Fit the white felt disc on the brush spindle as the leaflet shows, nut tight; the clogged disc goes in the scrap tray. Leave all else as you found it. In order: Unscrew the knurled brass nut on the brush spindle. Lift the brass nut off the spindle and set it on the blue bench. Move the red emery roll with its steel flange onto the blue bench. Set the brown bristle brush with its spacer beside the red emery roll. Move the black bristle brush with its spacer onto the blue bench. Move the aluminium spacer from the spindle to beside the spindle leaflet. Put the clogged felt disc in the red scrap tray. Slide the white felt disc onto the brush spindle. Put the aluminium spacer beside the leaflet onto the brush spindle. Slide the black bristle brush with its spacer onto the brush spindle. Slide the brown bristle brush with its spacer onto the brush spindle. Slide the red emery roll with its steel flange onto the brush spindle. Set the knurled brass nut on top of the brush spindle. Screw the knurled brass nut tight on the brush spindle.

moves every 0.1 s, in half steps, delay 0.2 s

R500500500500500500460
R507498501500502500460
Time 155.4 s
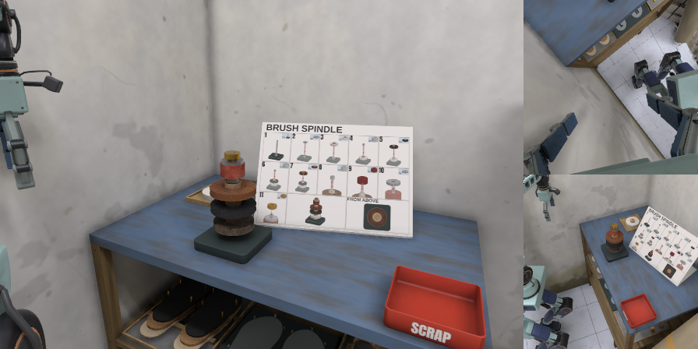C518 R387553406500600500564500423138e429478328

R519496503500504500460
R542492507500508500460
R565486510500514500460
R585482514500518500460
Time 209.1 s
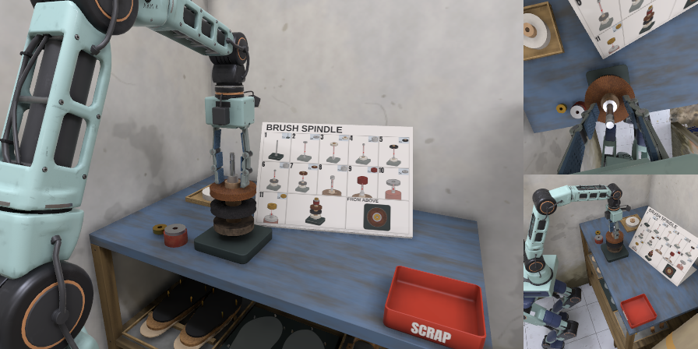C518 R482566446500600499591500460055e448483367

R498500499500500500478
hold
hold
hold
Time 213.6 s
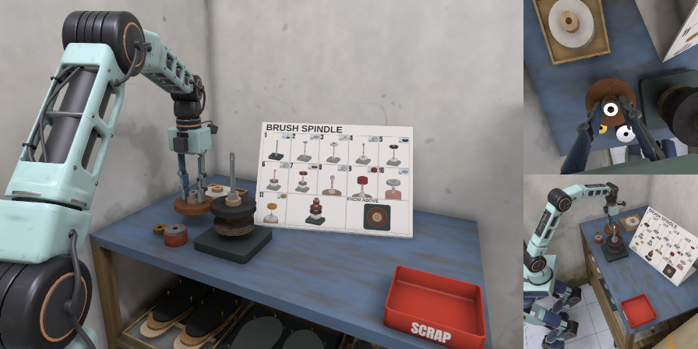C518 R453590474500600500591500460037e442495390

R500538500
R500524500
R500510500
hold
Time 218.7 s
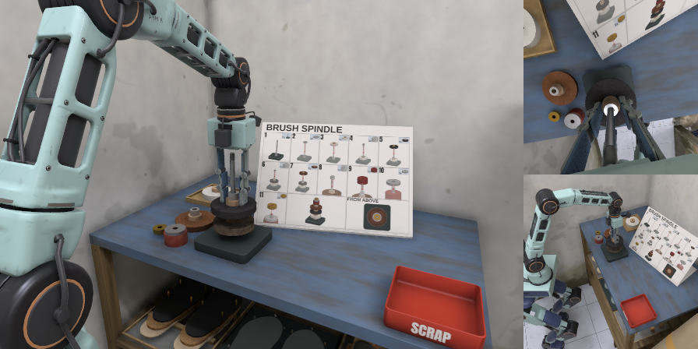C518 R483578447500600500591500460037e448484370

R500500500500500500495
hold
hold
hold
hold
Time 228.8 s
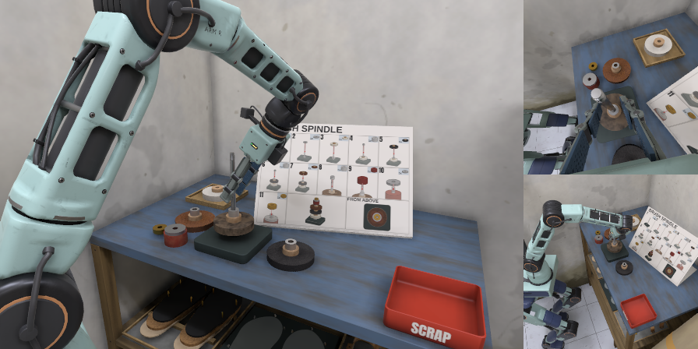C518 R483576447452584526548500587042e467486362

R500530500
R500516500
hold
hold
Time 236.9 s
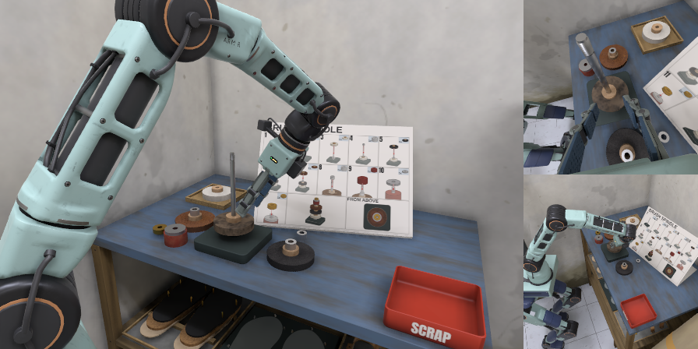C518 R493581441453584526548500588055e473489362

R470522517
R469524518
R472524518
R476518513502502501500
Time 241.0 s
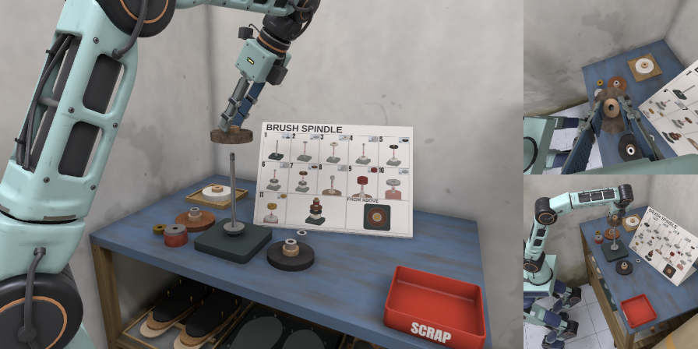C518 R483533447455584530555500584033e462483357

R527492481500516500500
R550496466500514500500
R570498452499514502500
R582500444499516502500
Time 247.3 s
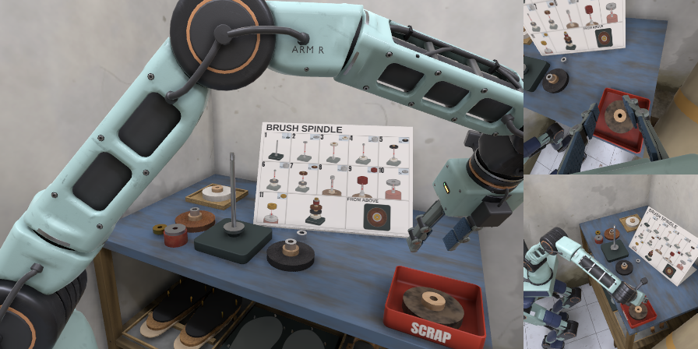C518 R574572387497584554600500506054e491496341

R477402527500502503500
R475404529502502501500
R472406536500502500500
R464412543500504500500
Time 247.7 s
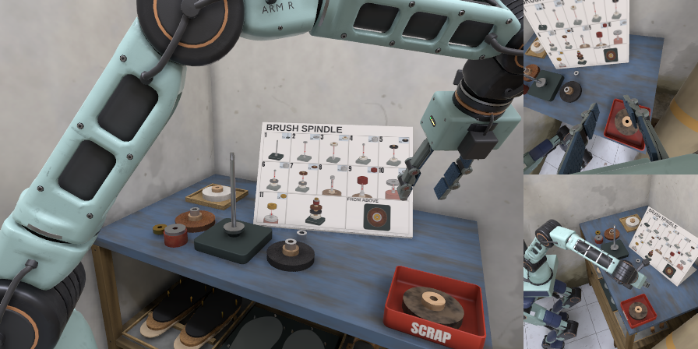C518 R569550393498584554600500504054e484491342

R457422553
R451430561502502501500
R444444568502502501500
R439460574500504500500
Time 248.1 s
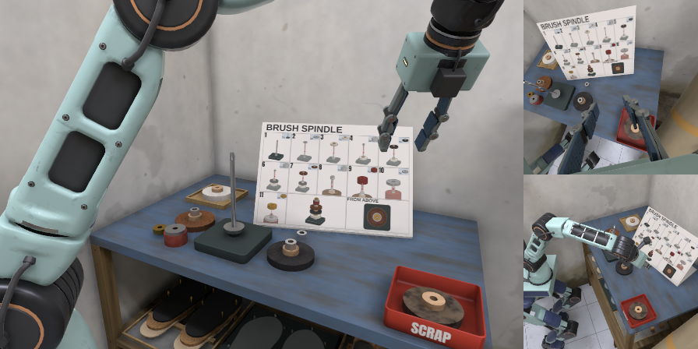C518 R561531403499584554600500501054e477487344

R435474579
R433484582500502500500
R434494580502502501500
R434498580503502500500
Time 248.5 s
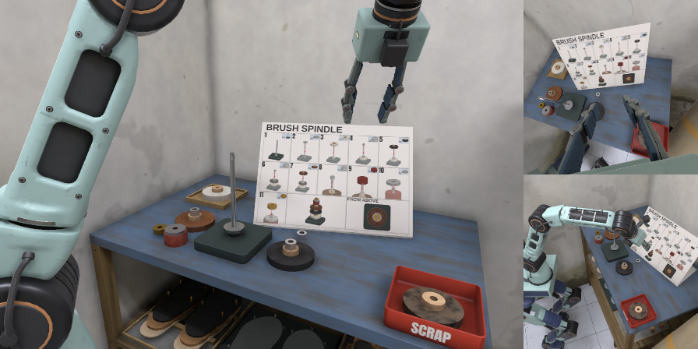C518 R547524419501584554600500499054e469483348

R433498582501502498500
R434500580500502500500
R433500582
R433500582500502500500
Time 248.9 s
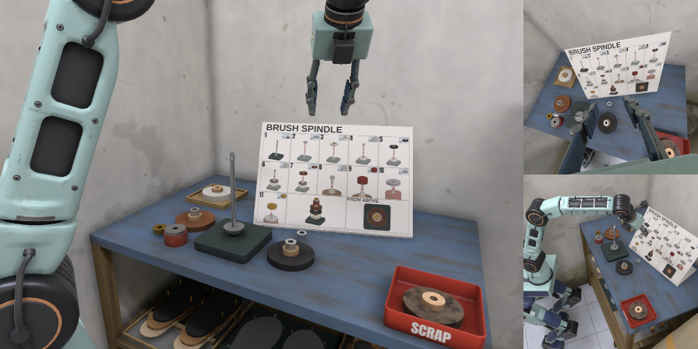C518 R533523437502584554600500497054e460480350

R434500580500504500500
R433500582
R434500580502502501500
R433498582503502500500
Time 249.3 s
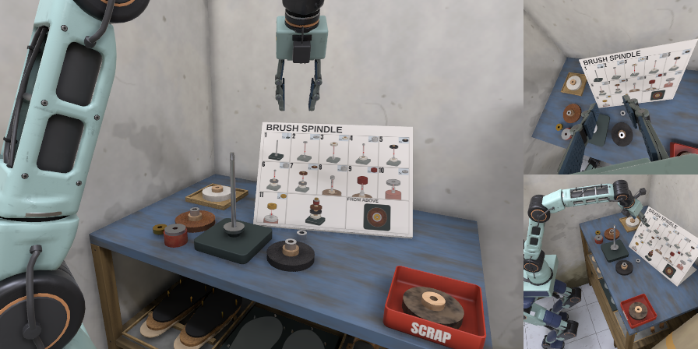C518 R518523455503584554600500495054e457480354

R433500582501502498500
R432500584500504500500
R433502582
R433504582503502500500
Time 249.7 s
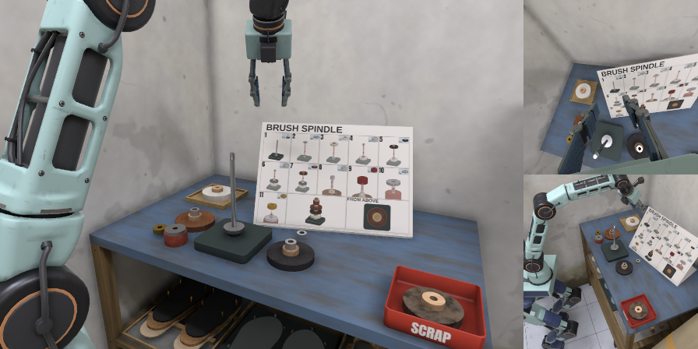C518 R503523473504584554600500493054e455482361

R434512580503502500500
R437522577502502501500
R438538576500504500500
R442552571
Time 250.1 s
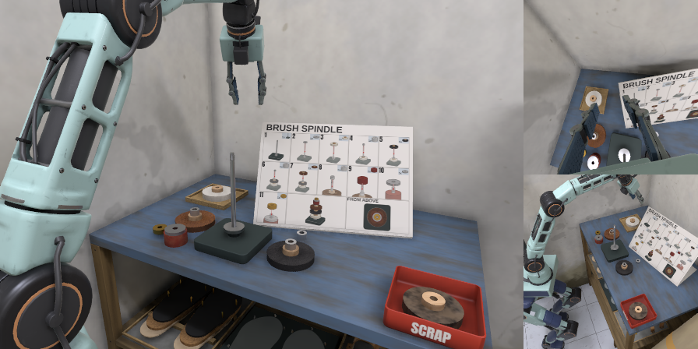C518 R489525490505584554600500491054e454486372

R447564562503502500500
R456576555502502501500
R464586545502502501500e481518528
R472594536501504498500
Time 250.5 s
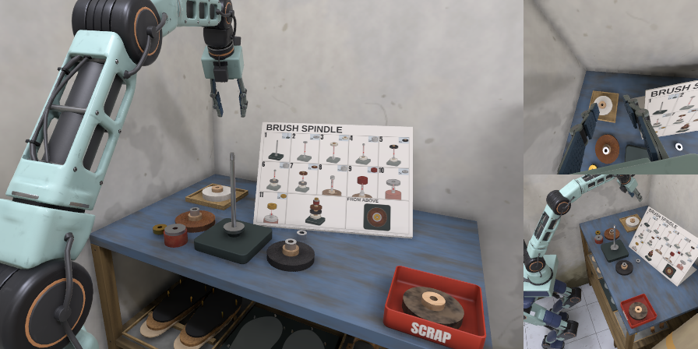C518 R476537505506584554599500489054e451491382

R475596529
R478596526502502501500
R479602527
R478600526500502500500
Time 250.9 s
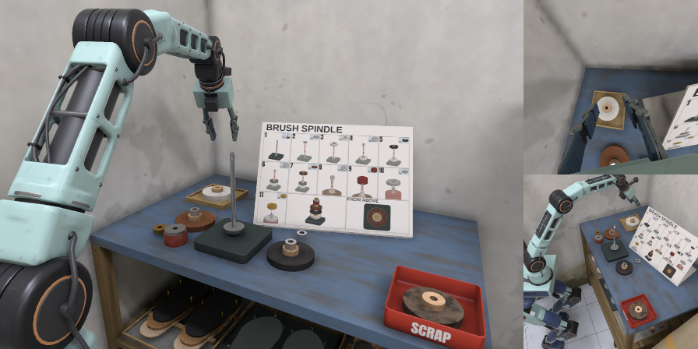C518 R470557513508584554599500487054e447495389

R478598526
R481588523500502500500
R484570518
R490548512501502498500
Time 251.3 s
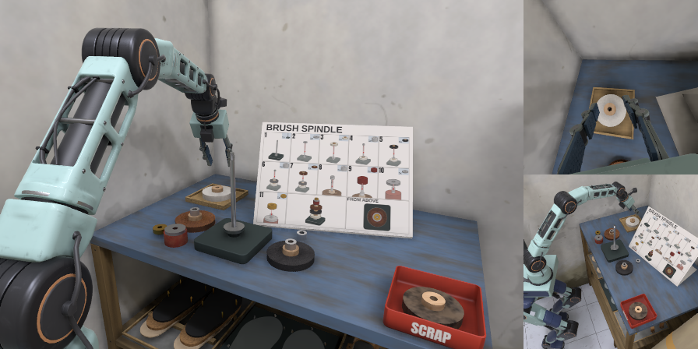C518 R465579519508584553599500485054e446501396

R495524506
hold
R500502500
hold
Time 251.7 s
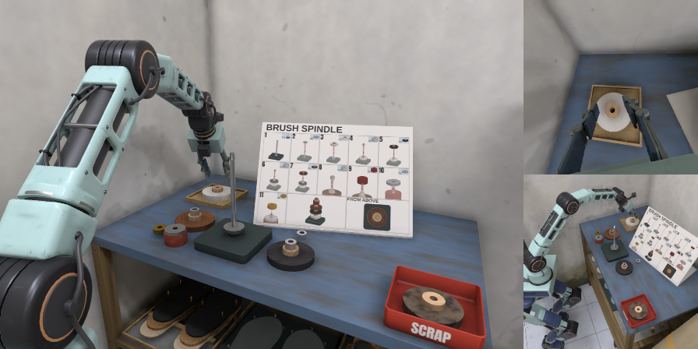C518 R463588521509584554599499484054e444505400

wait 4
R500510500
R499522502
R499536502
R497542500
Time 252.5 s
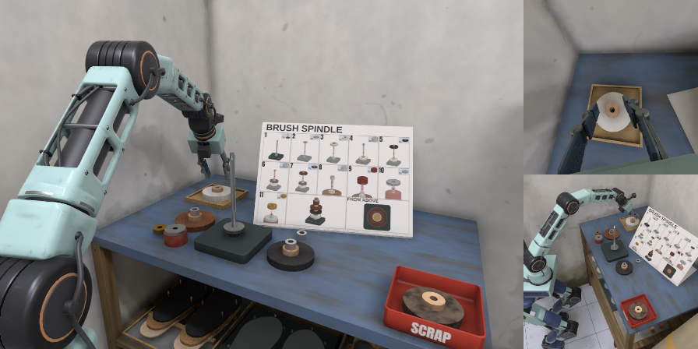C518 R463590521509584554599500484054e444505400

R497540500
R497530500
R500514500
hold
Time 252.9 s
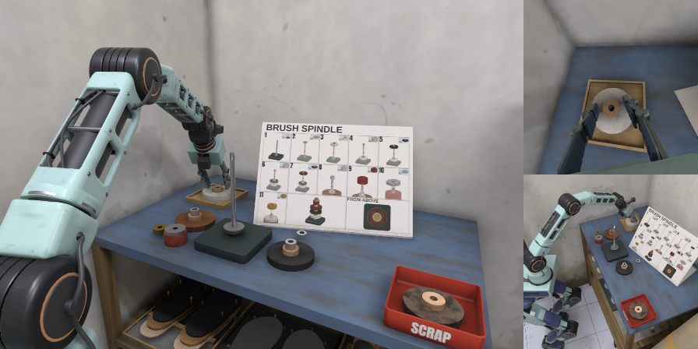C518 R463598521509584554599499484054e444507402

hold
R500500500499500502476
hold
R500500500500500500500
hold
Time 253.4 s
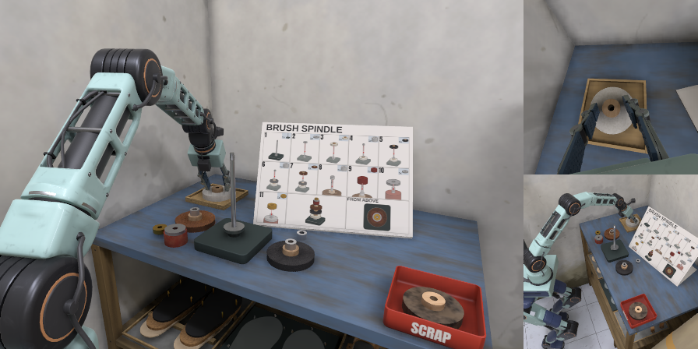C518 R463599521509584554599500484054e445508403

hold
hold
hold
hold
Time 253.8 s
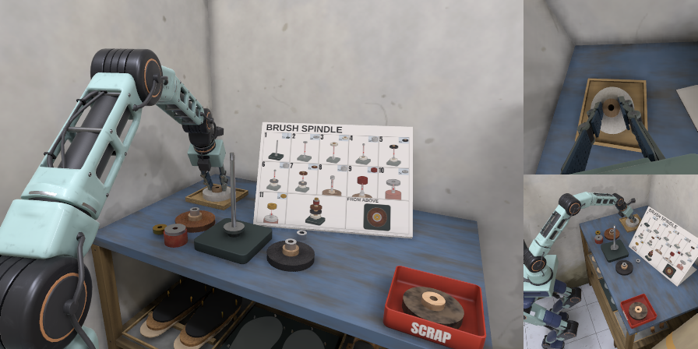C518 R463599521509584554599500484034e445508403

R502488501
R501472498
R502442491500494500500
R504422483500488500500
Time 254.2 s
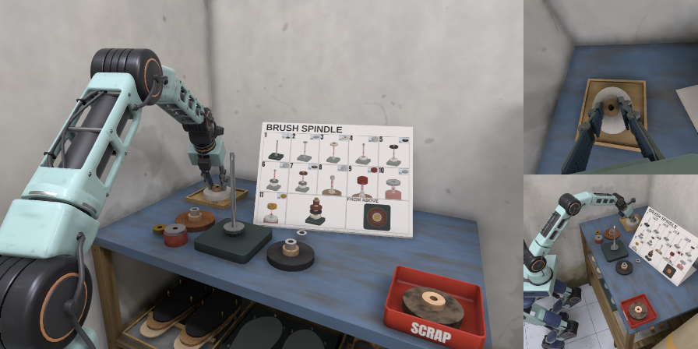C518 R463597521509584554599500484033e445508402

R510412467500478500500
R513410451500470500500
R517408443500464500500
R515412442499464502500
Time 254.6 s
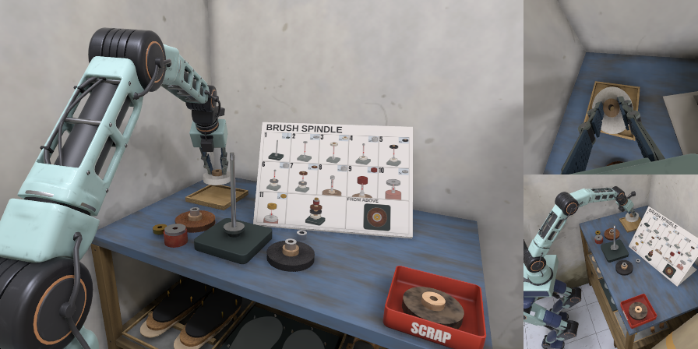C518 R464581516502584554600500496033e448501395

R515412442499464502500
R515410442500462500500
R517412441500462500500
R518420439499462502500
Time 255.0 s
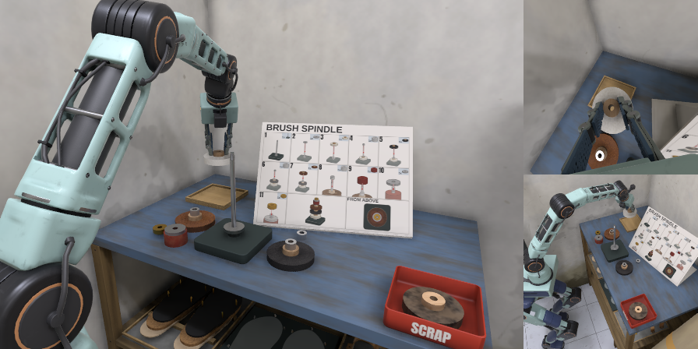C518 R468561503488584553597500523033e457493382

R519428432499462502500
R519438425500462500500
R520452417500462500500
R524466413497462500500
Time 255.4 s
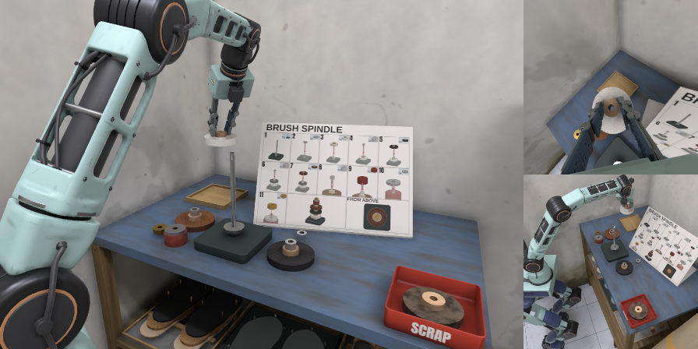C518 R472544489473584548587500549033e462489373

R529478407497462500500
R529488401499462502500
R530496397499464502500
R527500400499466502500
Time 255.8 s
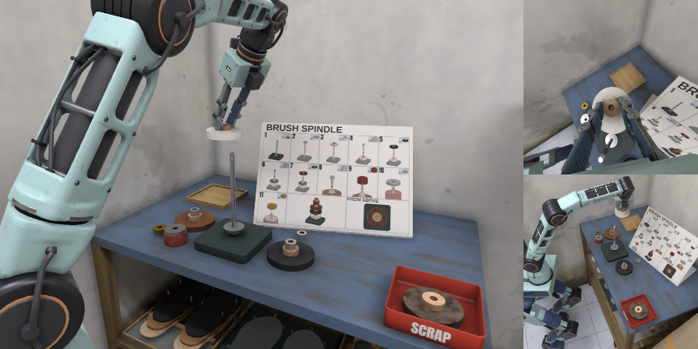C518 R477537470462584539570500571033e466487365

R523504414497470500500
R519506435497476500500
R510514464497486500500
R506522484500494500500
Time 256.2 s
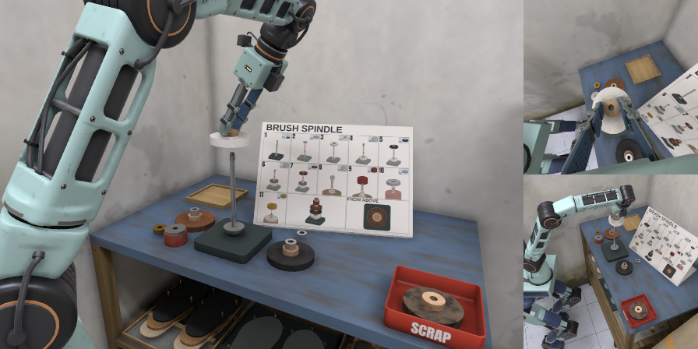C518 R482537450454584529553500585033e467485357

R501516496
hold
hold
hold
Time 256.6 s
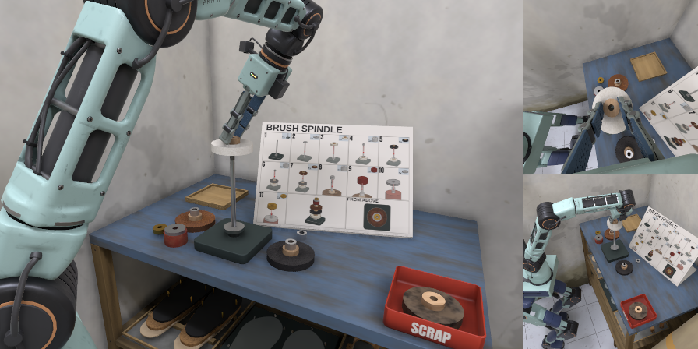C518 R483540447452584527549500587033e468484355

R500502500
R500506500
R500510500
R500510500
R500512500
R502514501
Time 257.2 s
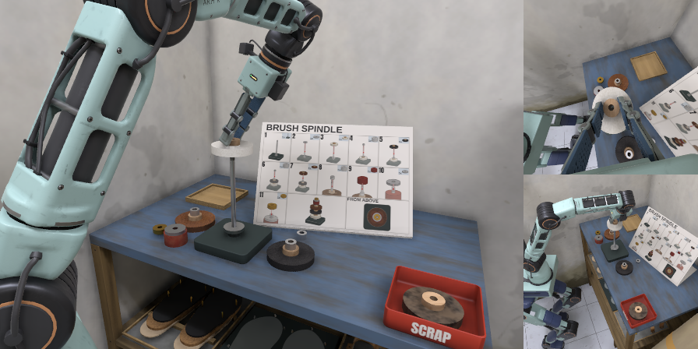C518 R483541447452584527549500587033e468484355

R502512501
R502510501500500500500
R502510501
R502508501
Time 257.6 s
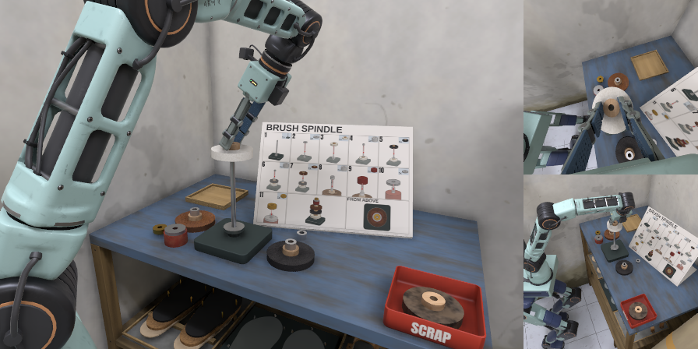C518 R483544447452584527549500587033e468485355

hold
hold
R498504499
R500506497
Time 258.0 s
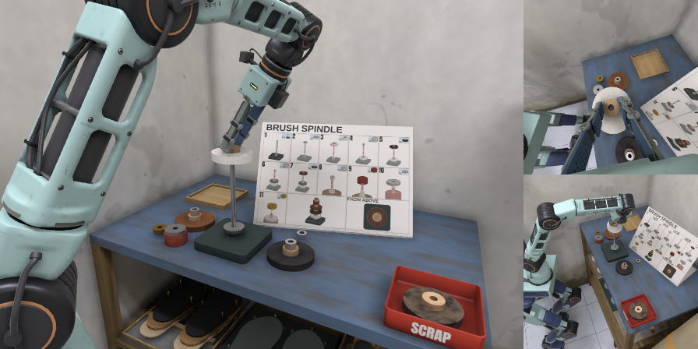C518 R483545447452584526549500587033e468485355

R498504499
R500500503
R502500504
R503500505
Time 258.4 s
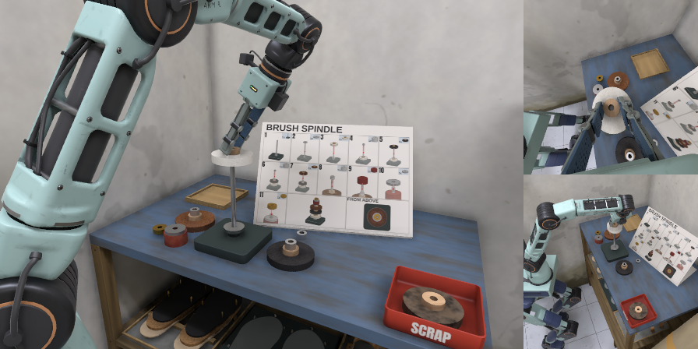C518 R483546447452584527549500587033e468484355

R502502504
R502506501
hold
hold
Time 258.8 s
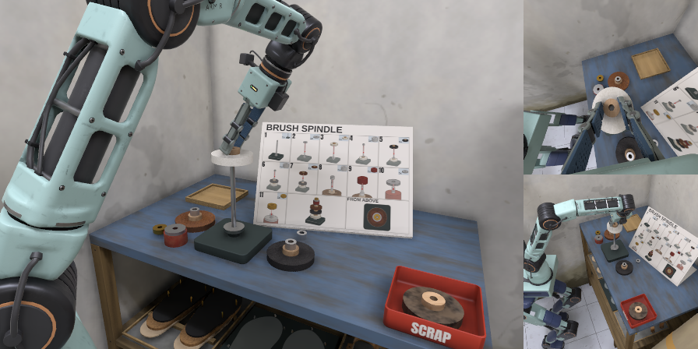C518 R483546447452584526548501587033e469485355

hold
R502510501
R502526501
R502548501
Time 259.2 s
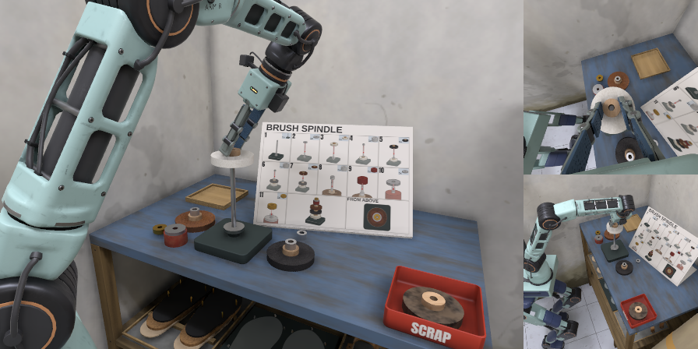C518 R483547447452584526549500587035e468485355

R500566500
R500578500
R500584500
R500584500
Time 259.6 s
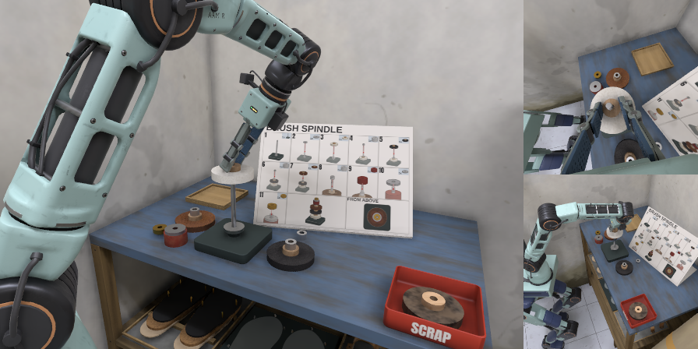C518 R483559447452584527549500587036e469485355

R501582498
R501576498
R500568500
R500550500
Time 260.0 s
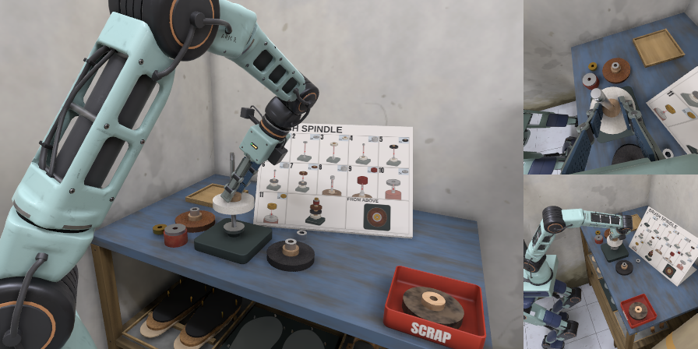C518 R483577447452584527549500587036e474488357

R500534500
R501520498
R500514500
R500508500
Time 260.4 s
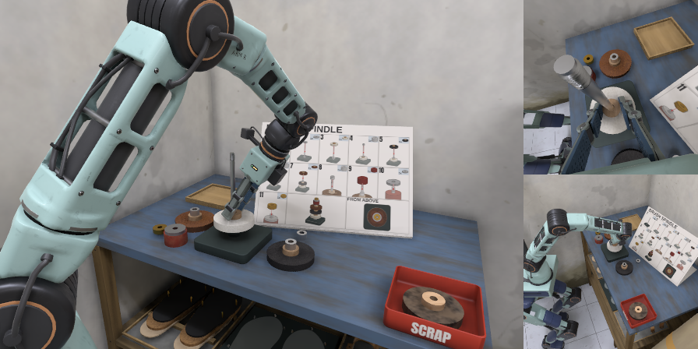C518 R483587447452584527549500587036e477490359

hold
hold
R500500500500500500518
hold
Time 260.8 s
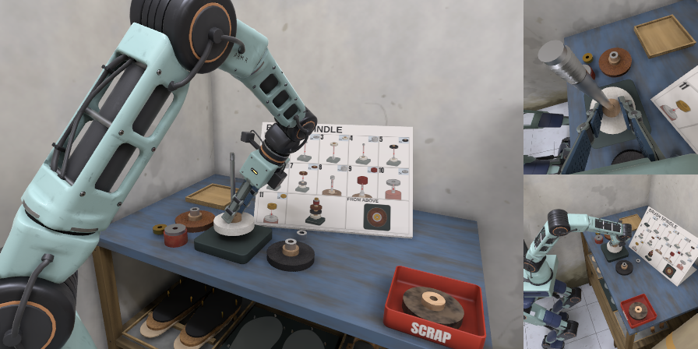C518 R483588447452584527549500587036e478491359

hold
hold
hold
hold
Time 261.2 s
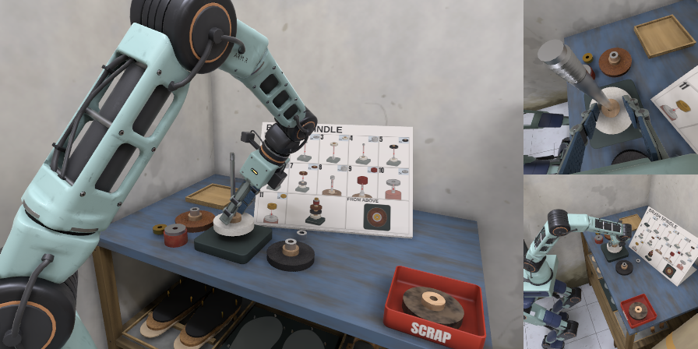C518 R483589447452584527549500587054e478491359

R505498497
R514492493
R529482485
R542472478
R551474477500506500500
R549486486500514500500
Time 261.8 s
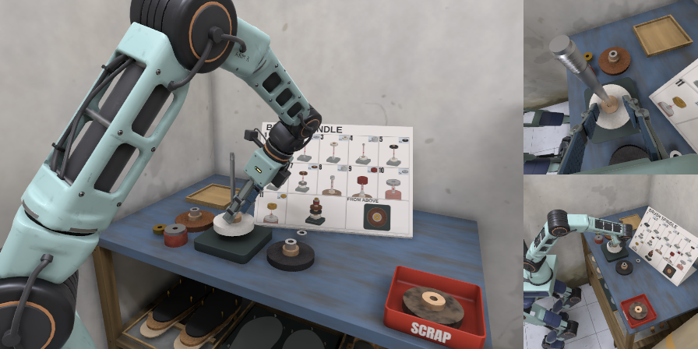C518 R487587445452584527549500587054e478491358

R545498499500522500500
R543510508500530500500
R539516512500534500500e496496502
R536518513500536500500
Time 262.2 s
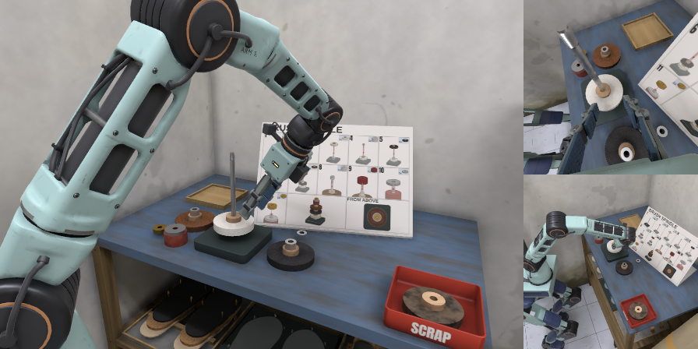C518 R497583442455584531557500582054e479491355

R537518515500536500488
R538520514500536500500
R537520515498534499500
R537518515498534499500
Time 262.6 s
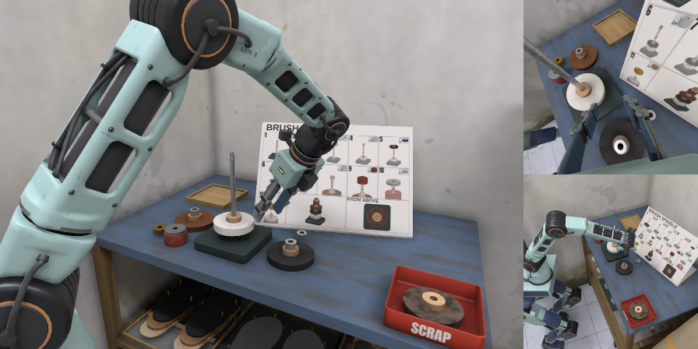C518 R506587445464584542577500564054e479490355

R537520515501534498500
R537520515501536498500
R537518515500536500500
R537518515500534500500
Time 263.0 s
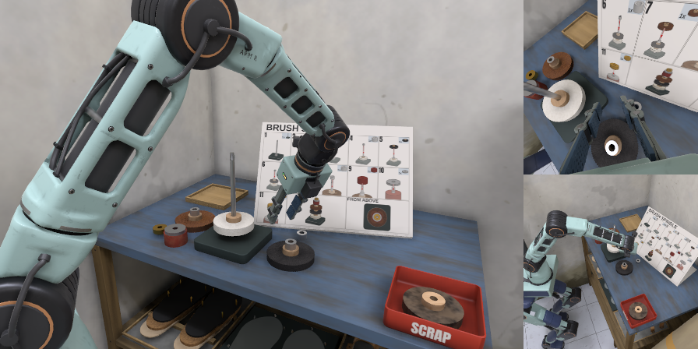C518 R514591448476584549590500543042e479490356

R536518513501532498500
R532518512501530498500
R526514509500526500500
R518510507500518500500
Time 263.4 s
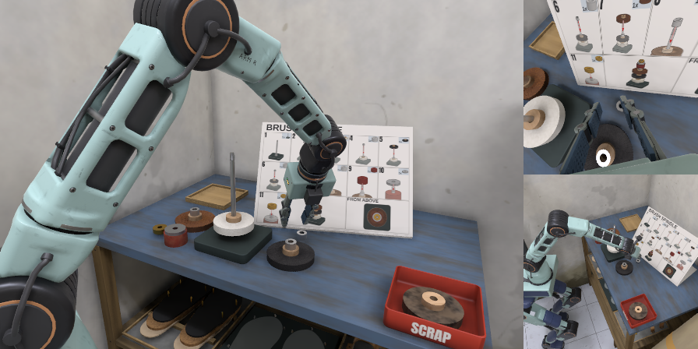C518 R522595451490584554598500518042e479491358

R509504505
R503500500498502499500
R500500500
hold
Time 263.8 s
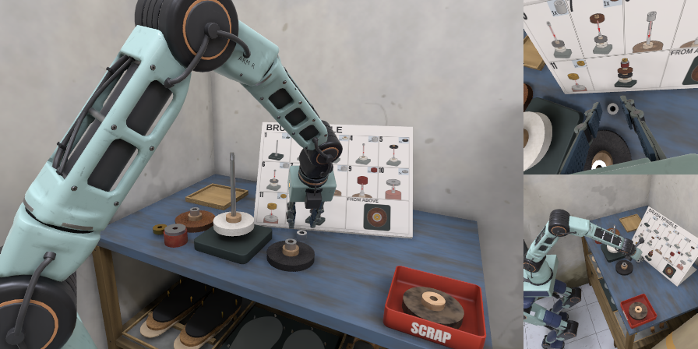C518 R526598453497584555600500505042e479491360

hold
hold
R500506500
R499514502
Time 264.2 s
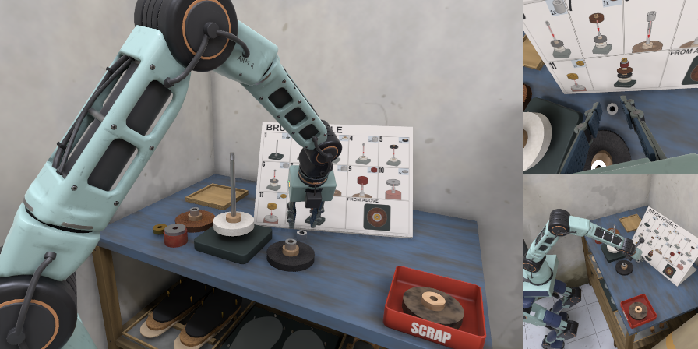C518 R526598453497584554600500505042e478491360

R499526502
R499532502
R500528500
R500518500
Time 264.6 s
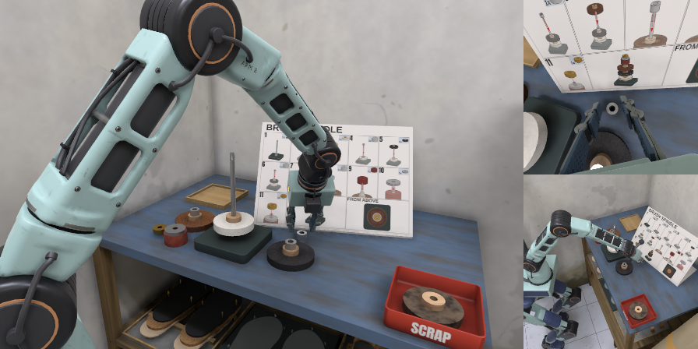C518 R526602453497584554600500505042e480492361

hold
R500502500
R500500500500502500479
hold
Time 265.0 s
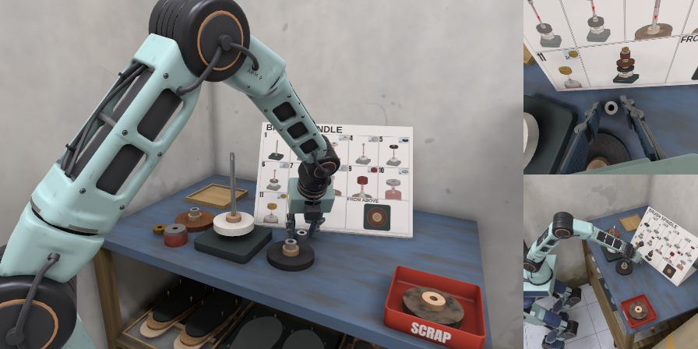C518 R526605453497584554600500505042e482494361

hold
hold
hold
hold
